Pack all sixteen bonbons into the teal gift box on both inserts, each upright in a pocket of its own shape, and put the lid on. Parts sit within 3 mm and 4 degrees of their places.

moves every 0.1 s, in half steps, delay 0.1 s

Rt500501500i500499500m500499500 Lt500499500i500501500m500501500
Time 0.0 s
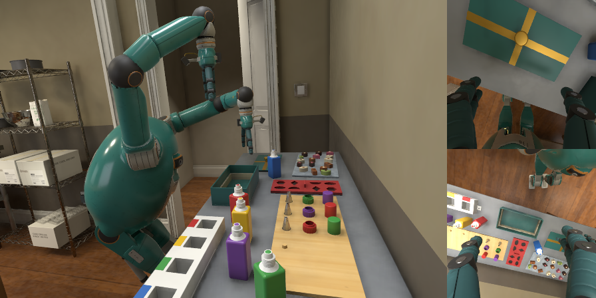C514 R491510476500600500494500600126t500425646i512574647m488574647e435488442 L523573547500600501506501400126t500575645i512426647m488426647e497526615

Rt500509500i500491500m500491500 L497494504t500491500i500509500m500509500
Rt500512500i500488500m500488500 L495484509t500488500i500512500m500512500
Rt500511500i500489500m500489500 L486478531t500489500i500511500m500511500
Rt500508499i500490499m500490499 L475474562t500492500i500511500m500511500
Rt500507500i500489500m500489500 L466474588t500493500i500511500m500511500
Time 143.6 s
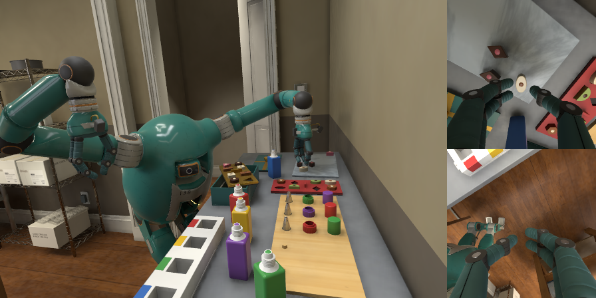C514 R419547407500600500434500425012t500485645i512514646m488514647e357523428 L575583509500600500517500401028t500523646i512478647m488478647e570526583

L498526501
L500524500
L499516498500498500500
L500510500
L500504500
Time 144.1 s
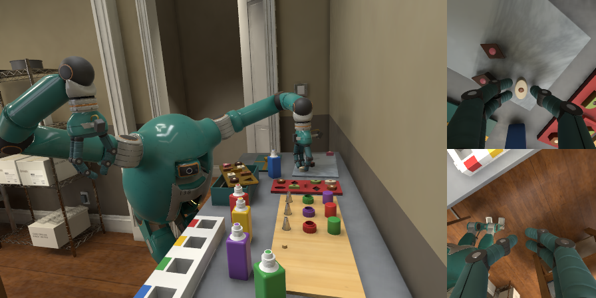C514 R419547407500600500434500425012t500485645i512514646m488514647e357523428 L575588509500600500518500402028t500523646i512478647m488477647e570528583

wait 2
Lt500494500i500506500m500507500
hold
L500502500t500494500
Lt500498499i500502499m500503499
Lt500495498i500503499m500505498
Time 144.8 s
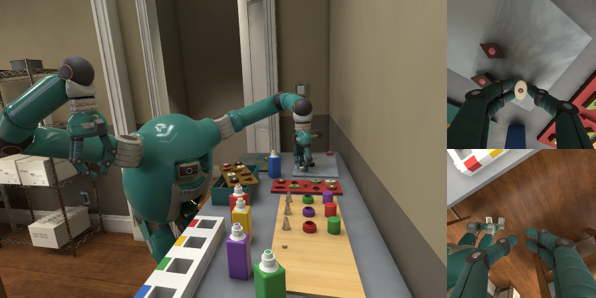C514 R419547407500600500434500425012t500485645i512514646m488514647e357523428 L575588509500600500518500402018t500518646i512483647m488483647e570528583

L500498500t500494498i500504499
L498486501497500499500i500504499m500505498
L498468501t500494498e495488503
L500440500500500500500e494480501
L496418496e495476489
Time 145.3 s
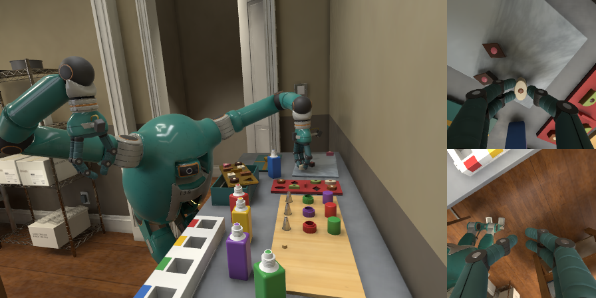C514 R419547407500600500434499425012t500485645i512514646m488514647e357523428 L575584509500600499518499402016t500517646i512483647m488484647e569525584

L473416469500510500500
L450432440500522500500
L431460418502530499500
L420486406502532499500
L415500399500534500500e494482389
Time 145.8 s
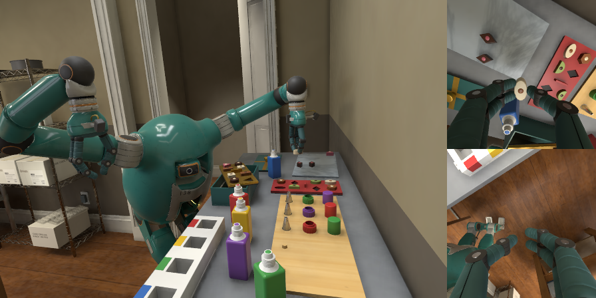C514 R419547407500600500434499425012t500485645i512514646m488514647e357523428 L563567495501600500501500400016t500517645i512483647m488484647e570519565

L416506401501534502500e485484389
L424522408500532500500
L438544424500526500500
L462562454498516501500
L488570486498506501500
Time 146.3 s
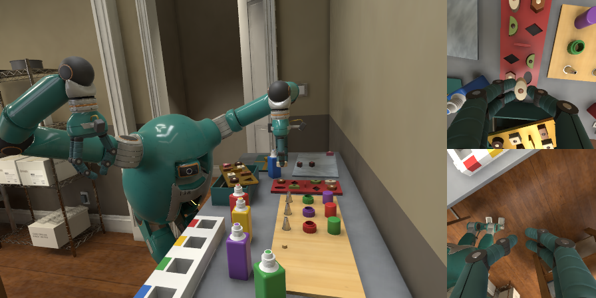C514 R419547407500600500434499425012t500485645i512514646m488514647e357524428 L544573471500600501473501404016t500517645i512483647m488484647e568520540

L500556500
L501536502
L500516500
hold
L500500500
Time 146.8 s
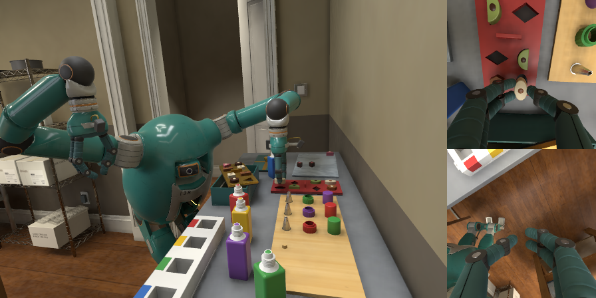C514 R419547407500600500434500425012t500485645i512514646m488514647e357524428 L544584470500600500472500404016t500517645i512483647m488484647e569524540

hold
L500502500
L500510500500506500500
L497518499500510500500
L497518499
L500514500
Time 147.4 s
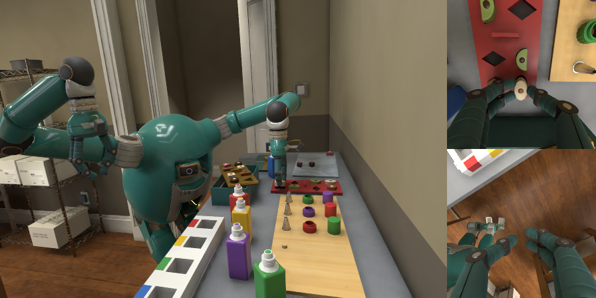C514 R419547407500600500434500425012t500485645i512514646m488514647e357524428 L543587470500600500468500405016t500517645i512483647m488484647e569526540

L502510499
L500508500
L500506500e499494503
hold
hold
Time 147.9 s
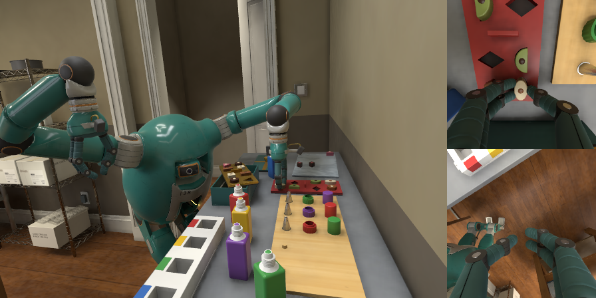C514 R419547407500600500434500425012t500485645i512514646m488514647e357524428 L543589470500600500468500405016t500517645i512483647m488484647e569525540

hold
Lt500496499i500503499m500503499
Lt500499500i500501500m500501500
Lt500501500i500499500m500499500
Lt500502500i500498500m500498500
Lt500503500i500496500m500497500
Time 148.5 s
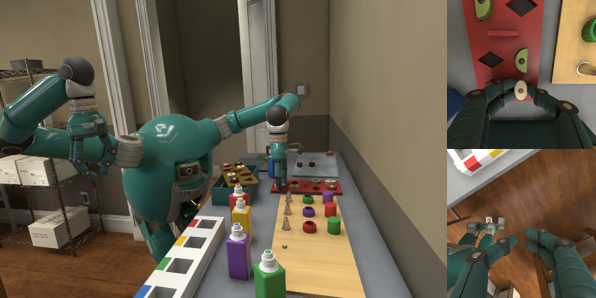C514 R419547407500600500434500425012t500485645i512514646m488514647e357524428 L543589470500600500468500405019t500518646i512482647m488482647e569525540

Lt500504500i500496500m500496500
Li500497500
hold
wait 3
L500498500
L500496500
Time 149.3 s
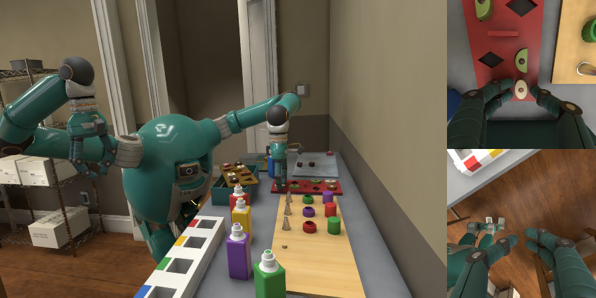C514 R419547407500600500434500425012t500485645i512514646m488514647e357524428 L543589470500600500468500405027t500522646i512478647m488478647e569525540

L500484500
L500470500
L501440502500502500500
L504414507500506500500
L517404530500520500500
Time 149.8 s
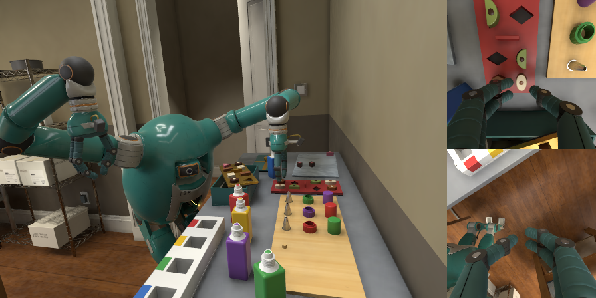C514 R419547407500600500434500425012t500485645i512514646m488514647e357524428 L544576470500600500466500406027t500522646i512478647m488478647e568521541

L533412557500538500500
L551444584500558500500
L562478603500570500500e516506610
L568496611502576499500
L568500611501578497500
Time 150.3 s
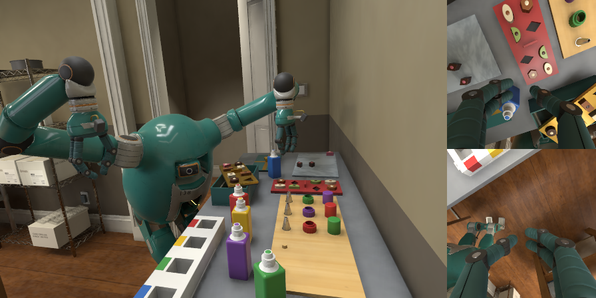C514 R419547407500600500434500425012t500485645i512514646m488514647e357523428 L557563493500600499423499436027t500522646i512478647m488478647e571520566

L568502611502578499500
L565504609502576499500
L562522603502572499500
L554544587502562499500
L533562553500538500500
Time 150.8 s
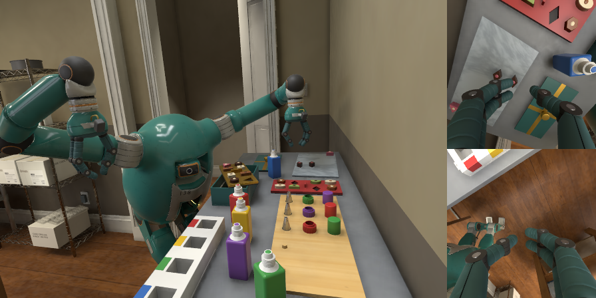C514 R419547407500600500434500425012t500485645i512514646m488514647e357523428 L574570524500600500400500501027t500522646i512478647m488478647e566526594

L513570522500516500500
L504556503502506499500
L502534499
L499514498
L500504500
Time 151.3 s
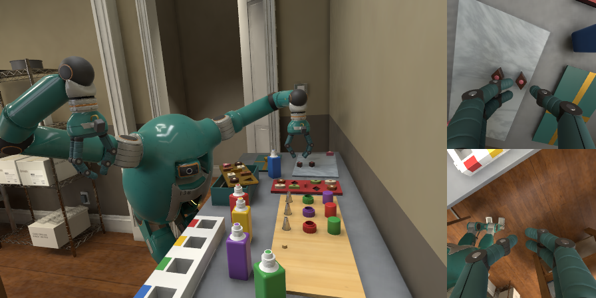C514 R419547407500600500434500425012t500485645i512514646m488514647e357523428 L575580525500600500400500505027t500522646i512478647m488478647e564528598

hold
L500500500
hold
L500504500
L500512500
L499520498
L499524498
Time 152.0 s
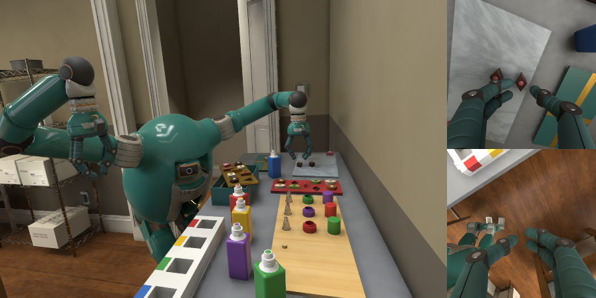C514 R419547407500600500434500425012t500485645i512514646m488514647e357523428 L575583525500600500400500505027t500522646i512478647m488478647e564529598

L497526499497500499500
L497524499
L500516500500498500500
L500510500
hold
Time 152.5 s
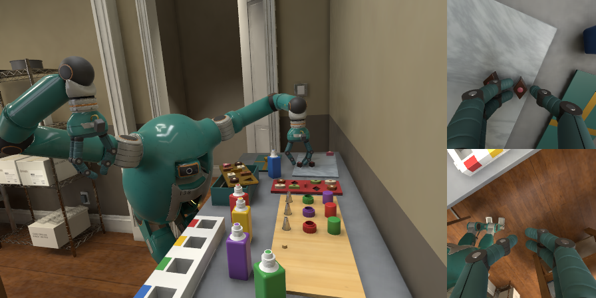C514 R419547407500600500434500425012t500485645i512514646m488514647e357523428 L574588524500600500400500504027t500522646i512478647m488478647e564529599

hold
hold
L499500498500502500500t500494500i500505500m500506500
hold
Lt500494500i500505500m500506500
Lt500498500m500502500
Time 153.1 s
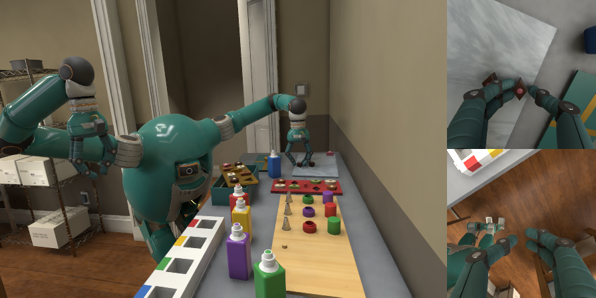C514 R419547407500600500434500425012t500485645i512514646m488514647e357523428 L574588524500600500400500505018t500518646i512482647m488482647e565529598

L500500500500502500500t500496498i500502499m500504498
Lt500495498i500503499
L500490500t500494498i500504499m500506498
L500472500
L499446498i500503499m500505499
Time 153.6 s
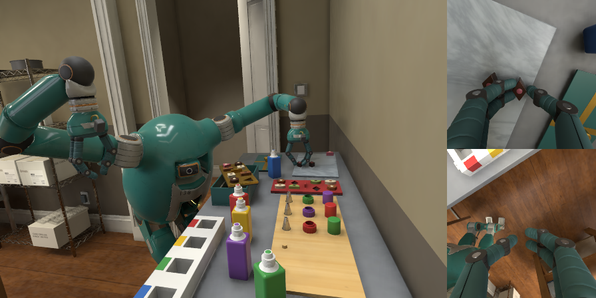C514 R419547407500600500434500425012t500485645i512514646m488514647e357523428 L574587524500600500400500506015t500516646i512484646m488483647e564529598

L496426488500502500500
L483426457500506500500e516484452
L469438424500510500500e525478423
L463464402500514500500
L459486393501516502500
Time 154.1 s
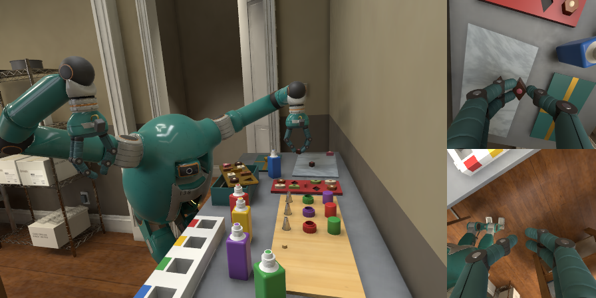C514 R419547407500600500434499425012t500485645i512514646m488514647e357523428 L570570513500600499401500511015t500516646i512484646m488483647e569525583

L458498392500516500500
L458506392500514500500
L460522397500514500500e501500394
L465538410500512500500
L479554444497508499500
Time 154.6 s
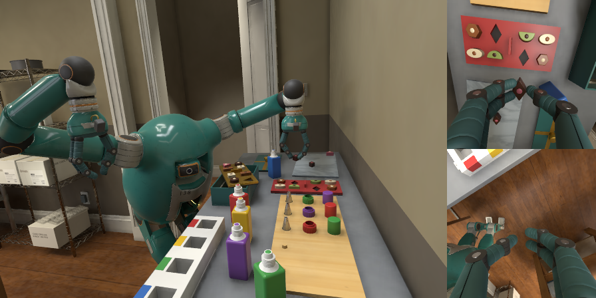C514 R419547407500600500434499425012t500485645i512514646m488514647e357523428 L560572484500600501403500525015t500516646i512484646m488483647e572525554

L490562476
L498550496
L500532500500500500500
L500514500
L500504500
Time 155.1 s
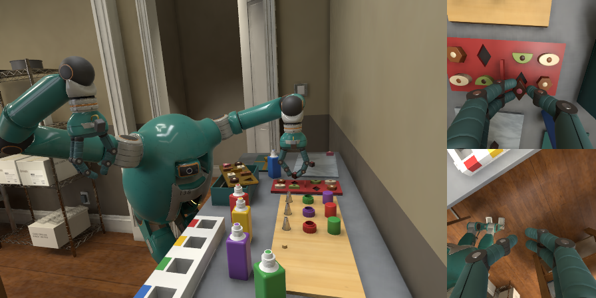C514 R419547407500600500434500425012t500485645i512514646m488514647e357523428 L558584479500600500404500528015t500516646i512484646m488483647e573530551

hold
hold
L498508501
L496518502
L498518501
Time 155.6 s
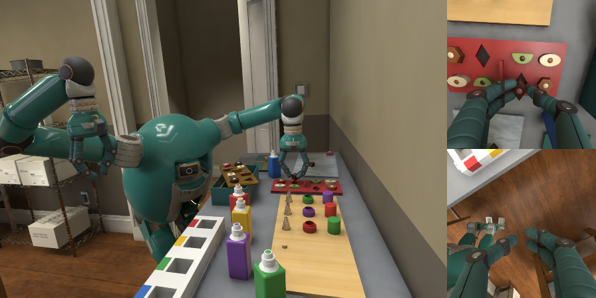C514 R419547407500600500434500425012t500485645i512514646m488514647e357523428 L557585479500600500404500528015t500516646i512484646m488483647e573530551

L500514500
L500510500
L500508500
hold
L500502500
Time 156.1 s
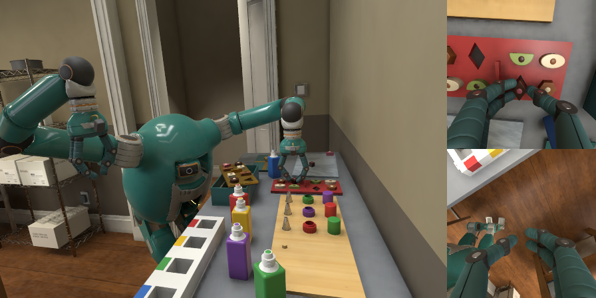C514 R419547407500600500434500425012t500485645i512514646m488514647e357523428 L557589479500600500404500528015t500516646i512484646m488483647e574532552

hold
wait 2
Lt500498499i500501500m500503499
Lt500501500i500501500m500501500
Lt500502500i500498500m500498500
Lt500502500i500497500m500497500
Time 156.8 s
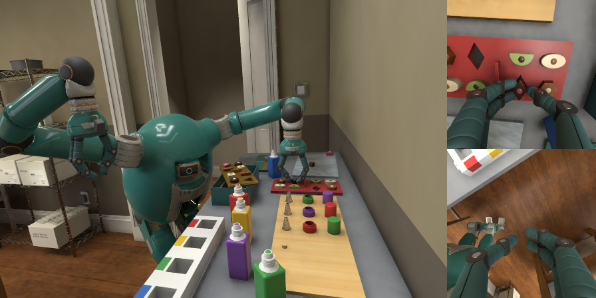C514 R419547407500600500434500425012t500485645i512514646m488514647e357523428 L557589479500600500404500528017t500518646i512484647m488483647e574532552

Lt500503500i500495500m500496500
Lt500504500m500496500
Li500498500m500498500
hold
hold
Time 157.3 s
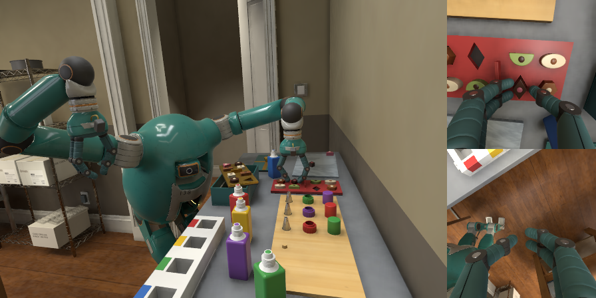C514 R419547407500600500434500425012t500485645i512514646m488514647e357523428 L557589479500600500404500528025t500522646i512479647m488479647e574532552

L500498500
L500492500
L500482500
L501462502
L505438506e493470508
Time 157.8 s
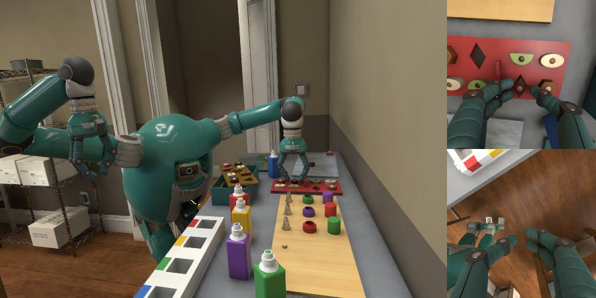C514 R419547407500600500434500425012t500485645i512514646m488514647e357523428 L557586479500600500404500528026t500522646i512479647m488479647e573530552

L518436527
L539450557
L557474579
L564490589
L564498589500502500500
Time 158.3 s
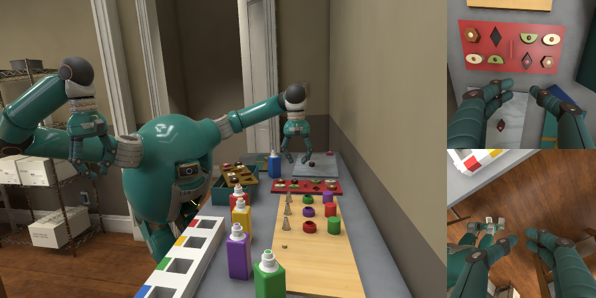C514 R419547407500600500434500425012t500485645i512514646m488514647e357524428 L567574492500600500404500528026t500522646i512479647m488479647e573527568

L564500589
L562502590e483500587
L561502588e478496578
L553512576
L539528552
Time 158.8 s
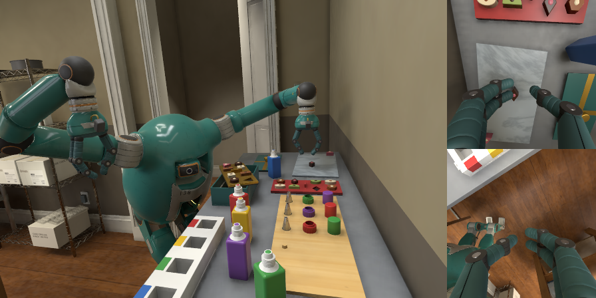C514 R419547407500600500434500425012t500485645i512514646m488514647e357523428 L583574517500600499404500528026t500522646i512479647m488479647e568527591

L523534529
L508528512
L501518502
L500508500
hold
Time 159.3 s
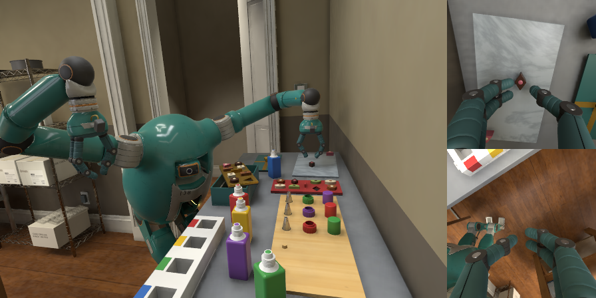C514 R419547407500600500434500425012t500485645i512514646m488514647e357523428 L587581522500600500404500529026t500522646i512479647m488479647e567529594

hold
L500504500i500499500
L500512500
L500520500
L499526498
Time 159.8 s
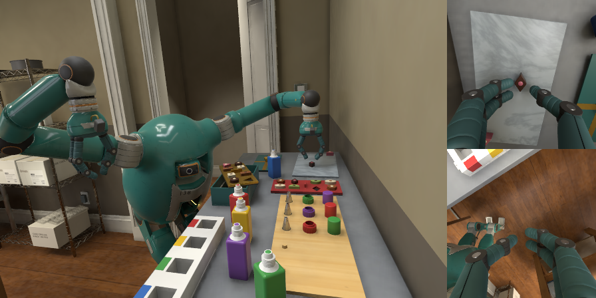C514 R419547407500600500434500425012t500485645i512514646m488514647e357523428 L587583522500600500404500528026t500522646i512479647m488479647e567529594

L499526498
L499522498
L500516500
L500510500
hold
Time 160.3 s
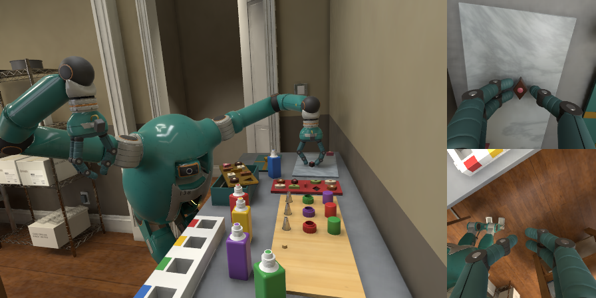C514 R419547407500600500434500425012t500485645i512514646m488514647e357523428 L587588522500600500404500528026t500522646i512479647m488479647e567530594

L500500500502500499500
hold
L500500500
Lt500495500i500504500m500506500
Lt500494500i500505500
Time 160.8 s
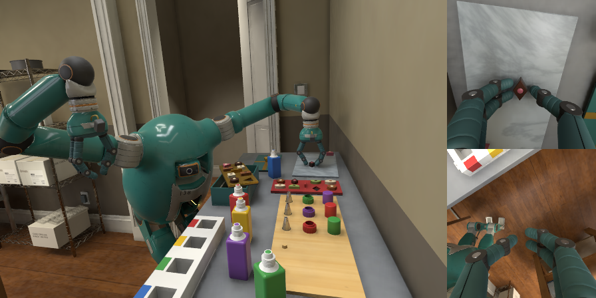C514 R419547407500600500434500425012t500485645i512514646m488514647e357523428 L587588522500600501404500528025t500521646i512479647m488480647e567530594

Lt500494500i500505500m500506500
L500500500498502501500t500496500i500505500m500504500
Lt500497498i500501499m500503498
Lt500495498i500502499m500505498
hold
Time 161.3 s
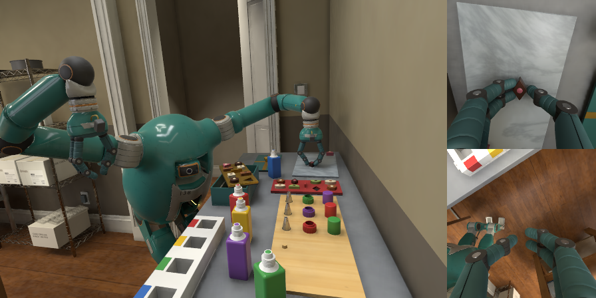C514 R419547407500600500434500425012t500485645i512514646m488514647e357523428 L587588522500600500404500529016t500517645i512483646m488484647e567530594

L500488500t500494498i500504499m500506498
L499474498500496500500
L495466480500470500500
L489468461500442500500
L486478444500420500500
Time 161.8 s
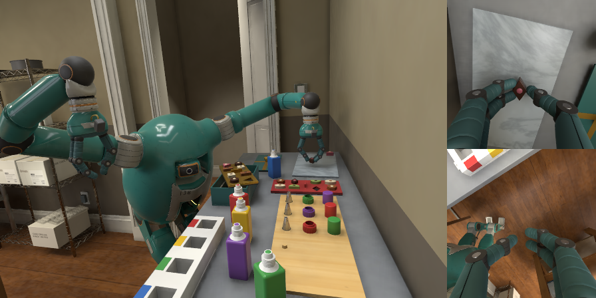C514 R419547407500600500434499425012t500485645i512514646m488514647e357523428 L586582518500600500400500508015t500516645i512484646m488484647e568529591

L484492436501406502500t500494498e516494443
L482498433499400503500
L482500433498398501500
L483500435500398500500
L483500435500398500500
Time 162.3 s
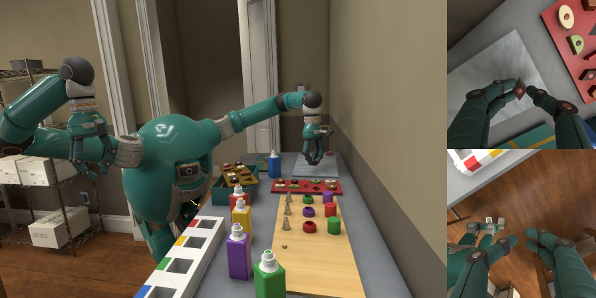C514 R419547407500600500434499425012t500485645i512514646m488514647e357524428 L582581500500600500433500426015t500516645i512484646m488484647e572529574

L484500432498398501500e504492436
L484500432498398501500e500490437
L483500435498398501500e499494434
L482502436501398502500e495494436
L483500435500398500500
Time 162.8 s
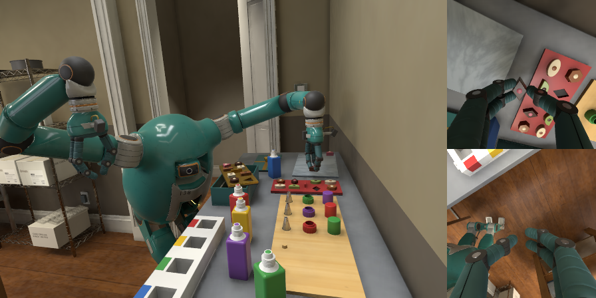C514 R419547407500600500434499425012t500485645i512514646m488514647e357523428 L578581482500600500521500402015t500516645i512484646m488484647e573527557

L482498433500398500500
L483500435498400501500
L484500436498404501500
L488504448500418500500
L490508458500434500500e484492459
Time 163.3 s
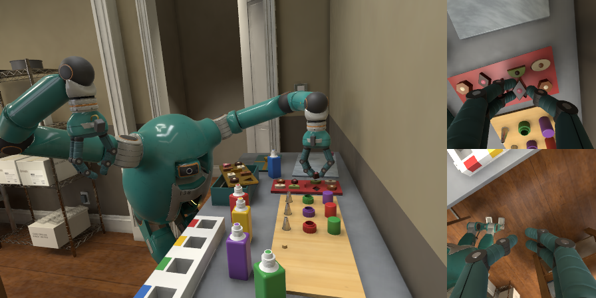C514 R419547407500600500434499425012t500485645i512514646m488514647e357523428 L574581465500600500589500454015t500516645i512484646m488484647e570526540

L494514474498460501500e491496478
L496516488498482501500
L499512498500492500500
L500504500
L500500500
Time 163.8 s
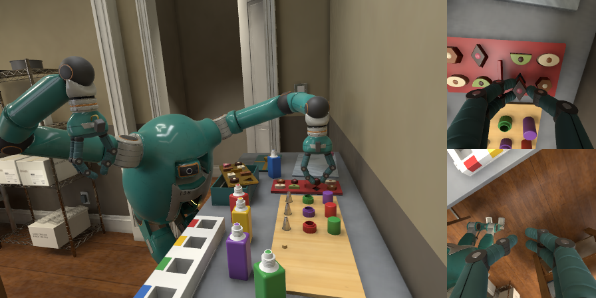C514 R419547407500600500434500425012t500485645i512514646m488514647e357523428 L573584462500600500596500473015t500516645i512484646m488484647e568526536

hold
L500502500
L501508502500504500500
L501516502500506500500
L501516502
L500514500500502500500
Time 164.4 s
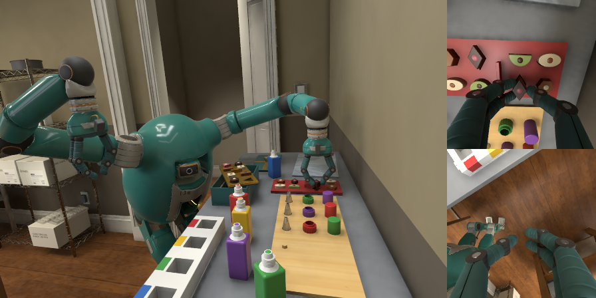C514 R419547407500600500434500425012t500485645i512514646m488514647e357523428 L573587462500600500595500470015t500516645i512484646m488484647e569527536

L500510500
L500508500
L500504500
L500502500
L500502500
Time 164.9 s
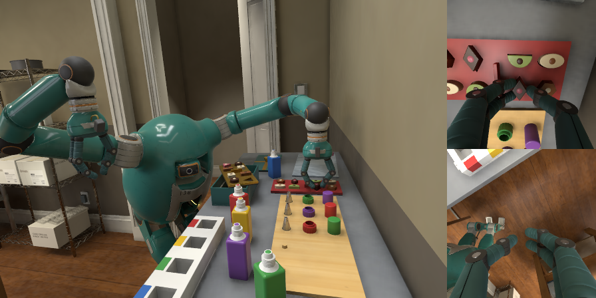C514 R419547407500600500434500425012t500485645i512514646m488514647e357523428 L573589462500600500595500469015t500516645i512484646m488484647e569528536

hold
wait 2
Lt500497499i500502499m500503499
Lt500499500i500501500m500501500
Lt500502500i500498500m500498500
Lt500503500i500497500m500497500
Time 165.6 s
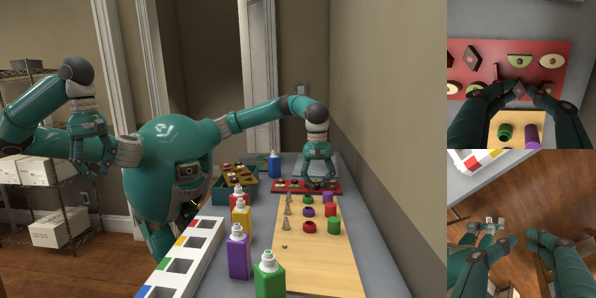C514 R419547407500600500434500425012t500485645i512514646m488514647e357523428 L573589462500600500595500469017t500517646i512483647m488483647e569528536

Lt500504500i500496500m500496500
Li500496500
Lt500503500i500498500m500497500
hold
L500498500
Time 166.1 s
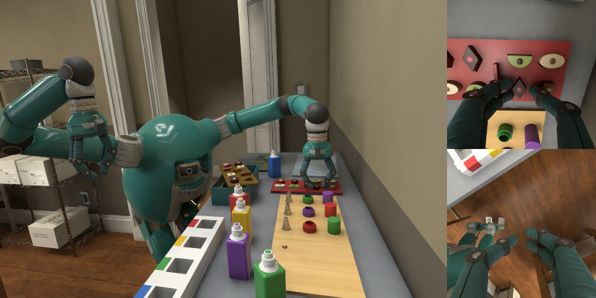C514 R419547407500600500434500425012t500485645i512514646m488514647e357523428 L573589462500600500595500469025t500521646i512479647m488479647e569528536

hold
L500490500
L501478502
L510470520500496500500
L527470549500492500500
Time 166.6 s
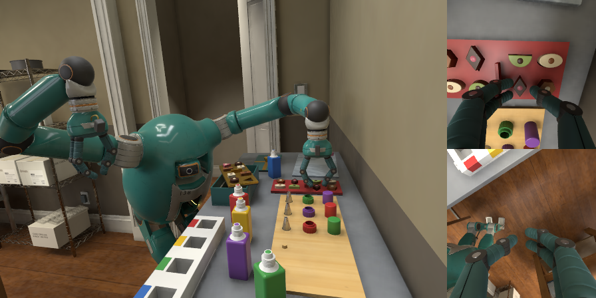C514 R419547407500600500434500425012t500485645i512514646m488514647e357523428 L573586462500600500595500470026t500522646i512479647m488479647e569526538

L543476582500488500500
L553486603500484500500
L560494613500482500500
L561498615501484502500
L561500615501484502500
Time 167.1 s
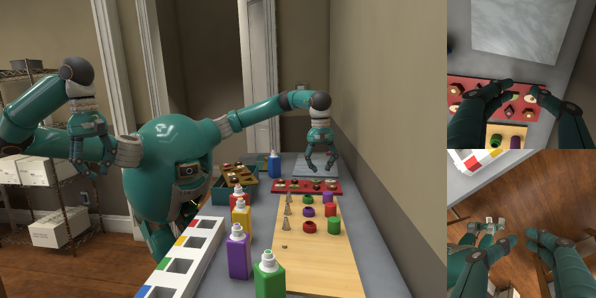C514 R419547407500600500434500425012t500485645i512514646m488514647e357523428 L586581488500600499599500483026t500522646i512479647m488479647e573526564

L562500617500482500500e492502597
L562498617502482499500e485500592
L559498616502482499500e482502585
L561500615502482499500
L562500617500482500500
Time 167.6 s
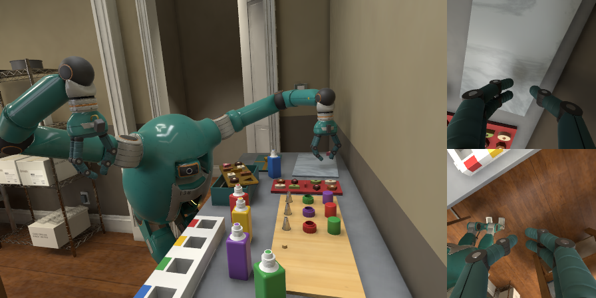C514 R419547407500600500434500425012t500485645i512514646m488514647e356523428 L603581523500600500600500501026t500522646i512479647m488479647e568527589

L561498615500482500500
L560498613500482500500
L551498600502486499500
L543500583502488499500
L533500562502490499500
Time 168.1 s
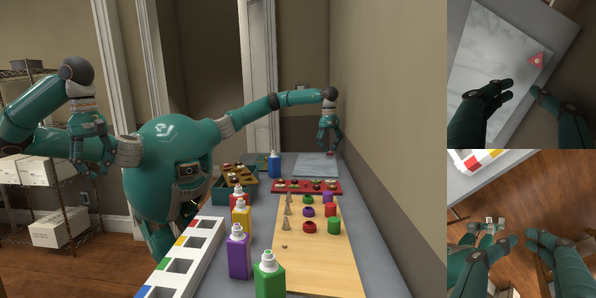C514 R419547407500600500434500425012t500485645i512514646m488514647e356523428 L617580551500600500599500516026t500522646i512479647m488479647e563529602

L522500540
L512500521500496500500
L508500507
hold
Lt500503500
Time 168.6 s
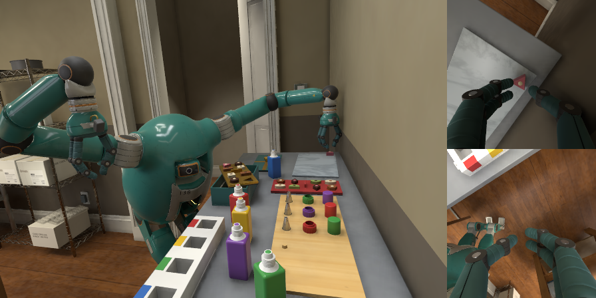C514 R419547407500600500434500425012t500485645i512514646m488514647e356523428 L620580557500600500598500519024t500520645i512479647m488479647e562529604

Lt500504500
L504504498m500501500
L505508497
L504516496t500504500
L504528496t500504500
L504534494
